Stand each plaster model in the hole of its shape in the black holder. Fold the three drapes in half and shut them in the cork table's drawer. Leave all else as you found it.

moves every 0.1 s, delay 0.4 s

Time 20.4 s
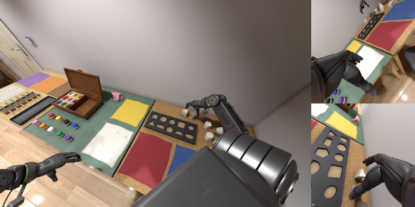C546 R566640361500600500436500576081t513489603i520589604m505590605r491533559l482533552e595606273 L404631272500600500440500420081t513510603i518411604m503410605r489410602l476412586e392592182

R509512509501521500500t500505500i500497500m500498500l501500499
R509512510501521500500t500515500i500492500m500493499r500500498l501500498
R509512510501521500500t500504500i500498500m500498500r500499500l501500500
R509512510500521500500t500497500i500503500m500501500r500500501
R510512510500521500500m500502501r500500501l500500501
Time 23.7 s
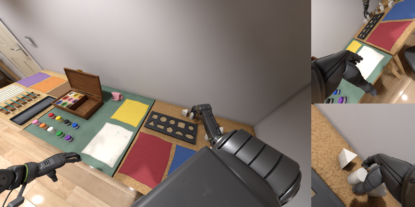C546 R577665374500600500517500598058t513504605i520575605m505575605r491534556l482533550e575619276 L404631272500600500440500420081t513510603i518411604m503410605r489410602l476412586e392592182

Rt500504500i500495500m500495500
hold
Rt500504500m500495500
Rt500504500i500495500m500495500
Rt500504500i500495500m500495500
Rt500504500i500495500m500495500
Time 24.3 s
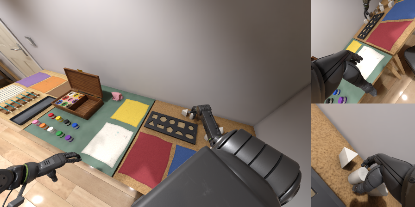C546 R577667374500600500517500598054t513506605i520572605m505572605r491534556l482533550e575619276 L404632272500600500440500420081t513510603i518411604m503410605r489410602l476412586e392592182

Rt500504500i500495500m500495500
Rt500504500i500495500m500495500
Rt500504500i500495500m500495500
Rt500504500i500495500m500495500
Rt500501500i500495500m500495500
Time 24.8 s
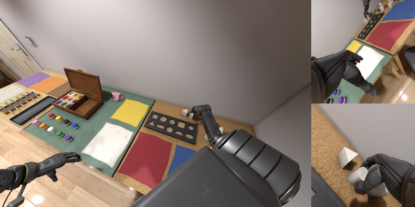C546 R577667374500600500517500598042t513511605i520566605m505565605r491534556l482533550e575619276 L404631272500600500440500420081t513510603i518411604m503410605r489410602l476412586e392592182

Ri500499500m500499500
Rt500507499i500497499m500498499r500500499l500500499
Rt501514497i499495498m500496498r500500497l500500498
Rt501518496i499493498m500494498l501500498
Rt501516497i499492498m500494498l501500498
Ri499491498m500493498r500500498l501501498
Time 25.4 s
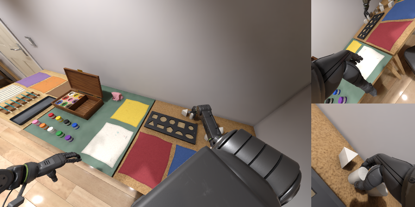C546 R577667374500600500517500598033t513514605i520559606m505558605r491534556l482533550e575619276 L404631272500600500440500420081t513510603i518411604m503410605r489410602l476412586e392592182

Rr500500498
Rr500500498l500500498
hold
Rt501516497r500500498l500500498
hold
R500498499
R500494499r500501498l500501499
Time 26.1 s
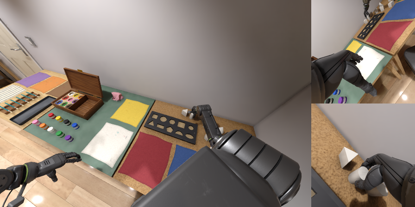C546 R577667374500600500517500598030t513516604i520559605m505558605r492534551l482533546e575619276 L404631272500600500440500420081t513510603i518411604m503410605r489410602l476412586e392592182

R500487499
R500478498
R499472496
R497473489r500501499l500501499
R494479481
R492488473
R491494469
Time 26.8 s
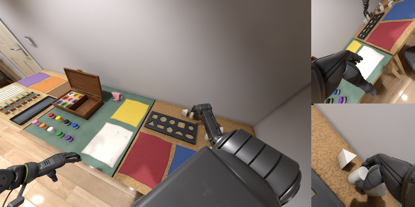C546 R577663374500600500517500598030t513516605i520559605m505558605r492535548l482534544e575618276 L404631272500600500440500420081t513510603i518411604m503410605r489410602l476412586e392592182

R490498467
R490499467
R491500467
R491501468
R491505470
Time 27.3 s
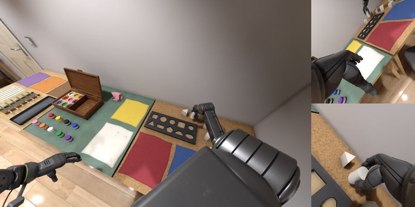C546 R575655366500600500517500598030t513516605i520559605m505558605r492535547l482535543e577619269 L404631272500600500440500420081t513510603i518411604m503410605r489410602l476412586e392592182

R492510474
R495515482
R498516490
R500512497
hold
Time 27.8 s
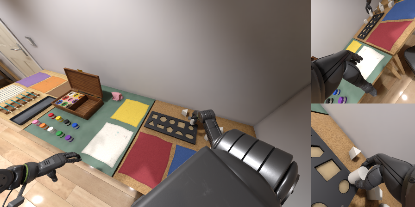C546 R571656353501600500517499598030t513516605i520559605m505558605r492535547l482535543e575621256 L404632272500600500440500420081t513510603i518411604m503410605r489410602l476412586e392592182

hold
hold
hold
R500499499
hold
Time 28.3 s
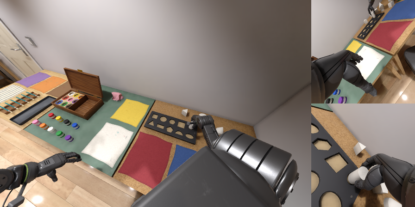C546 R569661348500600500517500598030t513516605i520559605m505558605r492535547l482535543e574621251 L404632273500600500440500420081t513510603i518411604m503410605r489410602l476412586e392592182

hold
R501501499
R502502499
R502504499
R501504499t502516496r500501500
R500505499
R500504500
R501504500
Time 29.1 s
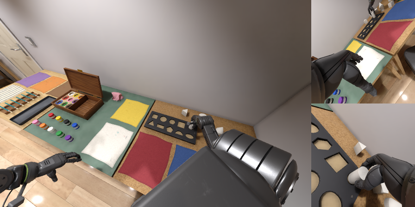C546 R569662348500600500517500598030t513516605i520559605m505558605r492535547l482535543e574621251 L404632272500600500440500420081t513510603i518411604m503410605r489410602l476412586e392592182

R501504499
R501503499
hold
hold
hold
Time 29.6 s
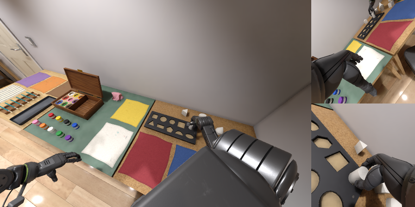C546 R569664348500600500517500598030t513516604i520559605m505558605r492536547l482535543e573621251 L404632272500600500440500420081t513510603i518411604m503410605r489410602l476412586e392592182

Rt501508499i500496499m500496499
Rt499500500i500499500m500499500
Rt500499500i500501500m500501500
Rt500499500i500502500m500502500
Rt500499500i500503500m500503500
Rt500498500i500503500m500503500
Rt500493500i500508500m500510500r500498502l500498502
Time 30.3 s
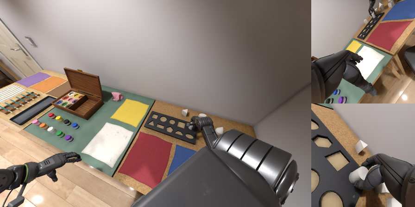C546 R570665348500600500517500598031t513516604i520560605m505558605r492536547l482535543e573621251 L404632272500600500440500420081t513510603i518411604m503410605r489410602l476412586e392592182

Rt500493500i500508500m500510500r500498503l500499502
Rt500496500r500498506l501498505
Rl500500503
Rl500500502
Rr500500502l500500501
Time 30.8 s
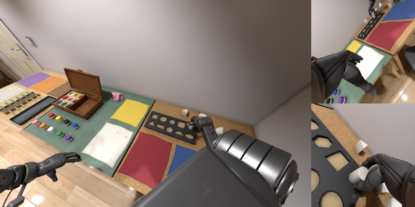C546 R570665348500600500517500598040t513512605i520565605m505564605r492536548l482535543e573622251 L404632272500600500440500420081t513510603i518411604m503410605r489410602l476412586e392592182

Rr500500502l501499503
hold
hold
R500493499t500496500i500504500m500504500
R500485499
R500474502500501500500
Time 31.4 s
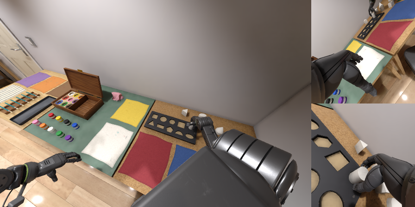C546 R570665348500600500517500598051t513507605i520570605m505571605r492534554l482533548e573621251 L404632272500600500440500420081t513510603i518411604m503410605r489410602l476412586e392592182

R500470506500503500500
R499477516500509500500
R497488527500515500500
R496498535500519500500
R495501538500521500500
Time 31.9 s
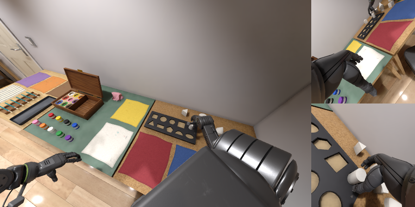C546 R569660349500600500518500598058t513504605i520574605m506575605r492534555l482533550e574621251 L404632272500600500440500420081t513510603i518411604m503410605r489410602l476412586e392592182

R495503538500522500500
R495502538500522500500
R494503539500522500500
R494503539501521500500
R495504538501522500500
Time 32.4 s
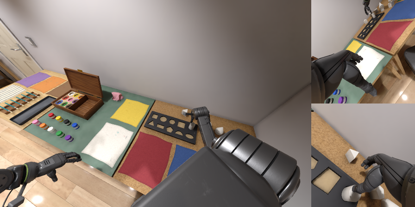C546 R568655360500600500537500593058t513504605i520574605m505575605r492534555l482533550e567624264 L404632272500600500440500420081t513510603i518411604m503410605r489410602l476412586e392592182

R496505535501521499500e470488543
R496511526500515499500e472490532
R497517516e479493519
R498522506500503500500e489497508
R500524501501501500500
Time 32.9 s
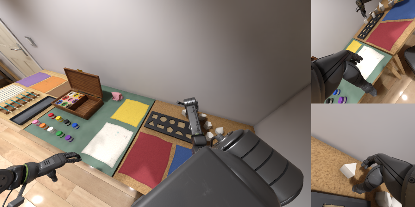C546 R566657376499600500565501576058t513504605i520574605m505575605r492534555l482533550e554623283 L404632272500600500440500420081t513510603i518411604m503410605r489410602l476412586e392592182

R501521499
R501516499
R500509499
hold
R500501499
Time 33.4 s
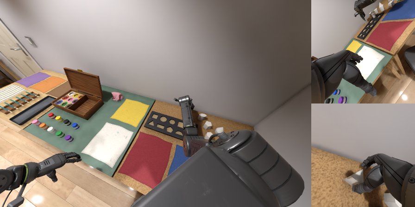C546 R565664384500600499575501566058t513504605i520574605m505575605r492534555l482533550e547620292 L404631272500600500440500420081t513510603i518411604m503410605r489410602l476412586e393592181

hold
hold
Rt500505500i500495500m500495500
hold
Rt500505500i500495500m500495500
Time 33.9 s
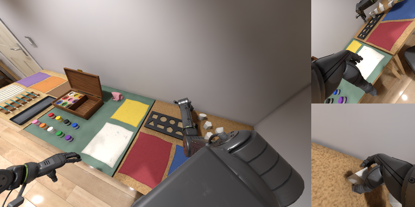C546 R565668384500600500575500566058t513504605i520574605m505575605r492534555l482533550e547620292 L404631272500600500440500420081t513510603i518411604m503410605r489410602l476412586e392592181

Rt500504500i500495500m500495500
Rt499504500i500495500m500495500
Rt499504500i500495500m500495500
Rt500504500i500495500m500495500
Rt500504500i500495500m500495500
Rt500504500i500495500m500495500
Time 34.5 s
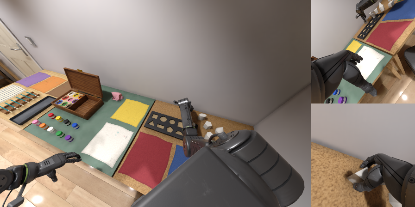C546 R565668384500600500575500566047t513509605i520568605m505569605r492534555l482533550e547620292 L404631272500600500440500420081t513510603i518411604m503410605r489410602l476412586e392592181

Rt500504500i500495500m500494500
Rt500501500i500495500m500494500
Rt500499500i499500500m500494500
Rt500503499i499498499m500498499
Rt501510498i499496499m500498498r500500499l500500499
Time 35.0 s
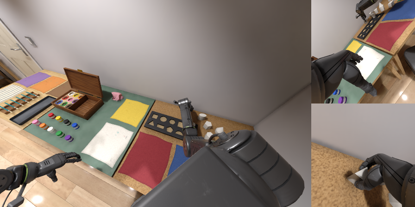C546 R565668384500600500575500566033t513515605i520560605m505561606r492534555l482533550e546620292 L404631272500600500440500420081t513510603i518411604m503410605r489410602l476412586e392592181

Rt501515498i499494499m500496498r500500497l500500498
Rt501513498
Ri499493498m500494498l501500498
Rt500511498r500500498l501500498
Rt500512498r500500498
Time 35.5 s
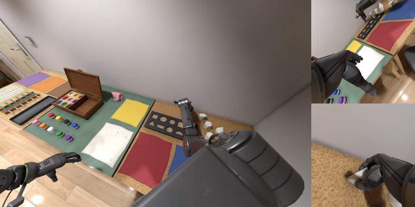C546 R565668384500600500575500566030t513515604i520558605m505557605r492534555l482533550e547620292 L404631272500600500440500420081t513510603i518411604m503410605r489410602l476412586e392592181

Rr500500498l500500498
Rr500500498l500500498
Rt501513498r500500498
R501498500m500493498r499501498l500501498
R501494500t501514497
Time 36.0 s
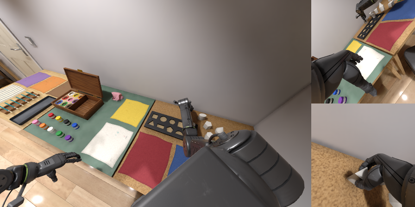C546 R565668384500600500575500566028t512516604i520557605m505557605r492534551l483533547e546620292 L404631272500600500440500420081t513510603i518411604m503410605r489410602l476412586e392592181

R501488499i499493499
R500481499r500501499l500501499
R497476498t501514497
R485477494500497500500i498492498m500493497r500501499
R472482490500494500500t501514497r500501499
R461490486500492500500i498491497l500501500
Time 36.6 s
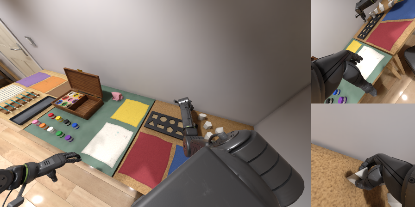C546 R565667384500600500575500566028t512517605i521558605m505557605r491534548l482534544e547620292 L404631272500600500440500420081t513510603i518411604m503410605r489410602l476412586e392592181

R455495484500491500500
R452499482499490500500
R451499482500490500500
R450499482500490500500
R451500482500490501500
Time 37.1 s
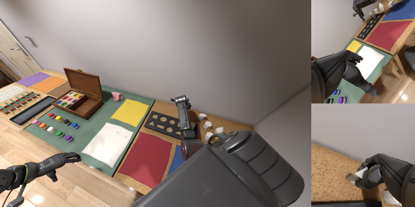C546 R555659380500600500570500571028t512517604i520557605m505557605r492536547l482535543e543622288 L404631272500600500440500420081t513510603i518411604m503410605r489410602l476412586e392592181

R451500482499490501500
R451500482499490501500
R451499483500490500500e489502489
R451499483500490500500e494501491
R452499483500490500500e497501494
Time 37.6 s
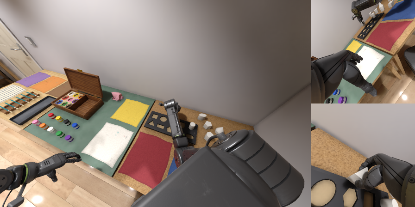C546 R536658374500600500560500580028t512517604i520557605m505557605r492536547l482535543e536624280 L404631272500600500440500420081t513510603i518411604m503410605r489410602l476412586e393592182

R452500482500490501500e498500496
R452500482500490501500e497500498
R453501483500490501500e495499499
R461504486500492501500e496499502
R471508489499494500500e497499502
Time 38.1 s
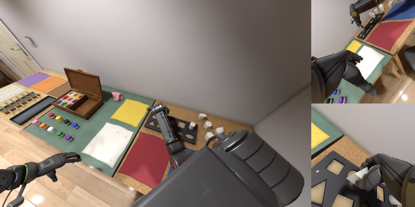C546 R513658366501600500546500589028t512517604i520557605m505557605r492536547l482535543e531625276 L404631272500600500440500420081t513510603i518411604m503410605r489410602l476412586e393592182

R484510493
R493510496
R499507499500499501500
hold
hold
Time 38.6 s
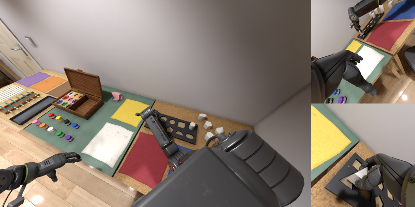C546 R495660360501600500536500593028t512517604i520557605m505557605r492536547l482535543e530625275 L404632272500600500440500420081t513510603i518411604m503410605r489410602l476412586e393592182

hold
hold
hold
hold
hold
hold
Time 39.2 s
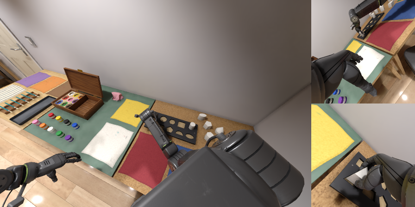C546 R494663359500600500534500594028t512517604i520557605m505557605r492536547l482535543e530625275 L404632272500600500440500420081t513510603i518411604m503410605r489410602l476412586e393592182

R502499500
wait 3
R501500499500502500500
R500501498500503500500e501500504
R500501498500503500500e502500504
R501502499
R502503500
R501504500
R501504499
R501504499
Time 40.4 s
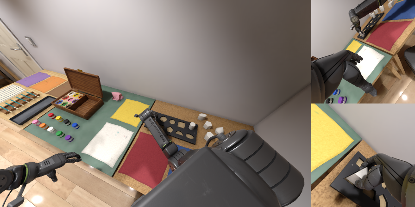C546 R494663359500600500536500593028t512517604i520557605m505557605r492536547l482535543e530625275 L404631272500600500440500420081t513510603i518411604m503410605r489410602l476412586e393592182

R501505499
R501505500
hold
hold
hold
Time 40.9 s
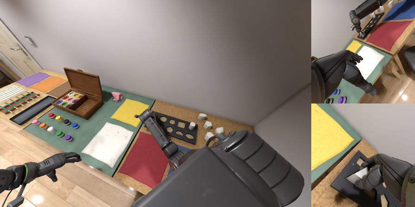C546 R494664359500600500537500593028t512517604i520557605m505557605r492536547l482535543e531625276 L404631272500600500440500420081t513510603i518411604m503410605r489410602l476412586e393592182

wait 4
Rt501508499i499496499m500497499
Rt499500500i500499500m500499500
Rt500499500i500501500m500501500
Rt500499500i500502500m500502500
Rt500499500i500502500m500503500
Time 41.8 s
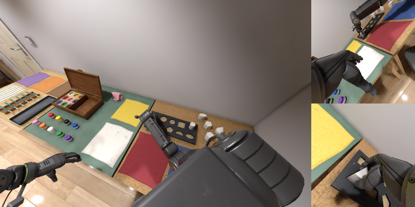C546 R494666359500600500537500593028t512517604i520557605m505557605r492536547l482535543e531625276 L404631272500600500440500420081t513510603i518411604m503410605r489410602l476412586e393592182

Rt500498500i500503500m500503500
Rt500493500i499510500m500511500r500500502l500498502
Rt500492500i499513500m500512500r500499503l500499502
Rt501495500i499508500m500508500r500499506l501498504
Rr500499505l500500503
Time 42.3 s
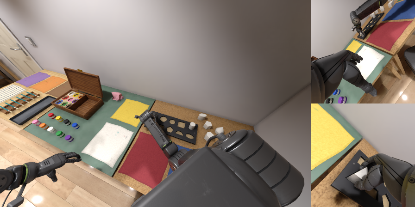C546 R494666359500600500537500593033t512514605i521560605m505560605r492536547l482535543e531625276 L404631272500600500440500420081t513510603i518411604m503410605r489410602l476412586e393592182

Rl500500502
Rr500500502l500500501
Rr500500502l500500501
Rl501499502
Rl501499502
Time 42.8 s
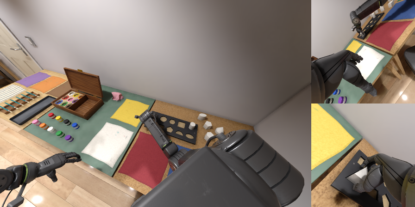C546 R494666359500600500537500593051t513507605i520571605m505571605r492534552l482533547e531625276 L404631272500600500440500420081t513510603i518411604m503410605r489410602l476412586e393592182

Rm501500500l500500501
Rl500500501
hold
R501499499t500497500i500503500m500504500
R501494499t500496500i500504500m500505500
R501487499
R501478500e491499497
R504473498e482498489
R518477491e486501477
R532484481500501500500e498504469
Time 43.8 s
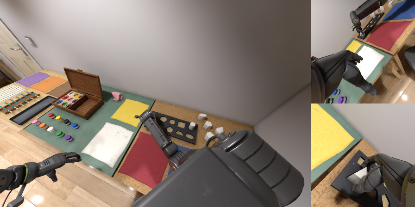C546 R494665359500600500537500593056t513505605i520574605m506574605r492534555l482533550e531625275 L404631272500600500440500420081t513510603i518411604m503410605r489410602l476412586e393592182

R544492475e513507465
R549497472
R552499472500501500500
R553500472e535504468
R552500472500501499500e540502470
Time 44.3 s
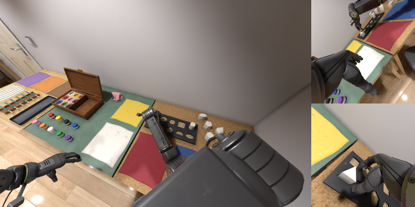C546 R501656355500600500537500593059t513503605i520575605m506576605r492534555l482533550e527626269 L404632272500600500440500420081t513510603i518411604m503410605r489410602l476412586e393592182

R551500471500501499500e545499471
R551499471e546496471
R551499471e547492471
R551499472500501500500e544489469
R551499472
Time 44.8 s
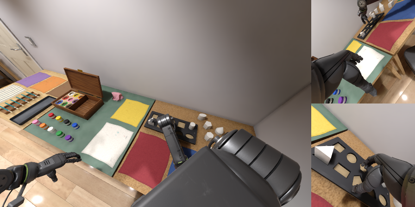C546 R522656344500600500539500592059t513503605i520575605m506576605r492534555l482533550e540628254 L404632272500600500440500420081t513510603i518411604m503410605r489410602l476412586e393592182

R551500472e544481468
R551500471500501500500e557473473
R551500471e570463478
R551499471499501500500e566457478
R550499472e550457474
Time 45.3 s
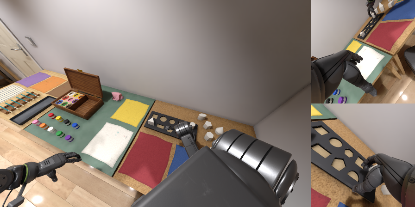C546 R543656332500600501540500592059t513503605i520575605m506576605r492534555l482533550e559624241 L404631272500600500440500420081t513510603i518411604m503410605r489410602l476412586e392592182

R550499472e533459469
R550499472500501500500e524461467
R550499471e519460468
R550500471e514461469
R550501472500501500500e508465471
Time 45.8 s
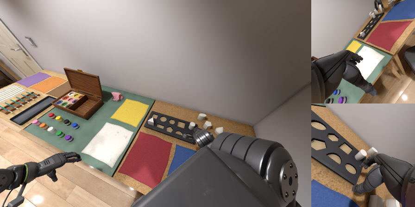C546 R564656319500600500541500591059t513503605i520575605m506576605r492534555l482533550e583610229 L404631273500600500440500420081t513510603i518411604m503410605r489410602l476412586e392592182

R544504475e504472477
R536507480e502479484
R522510488500501499500e500490492
R511511494
hold
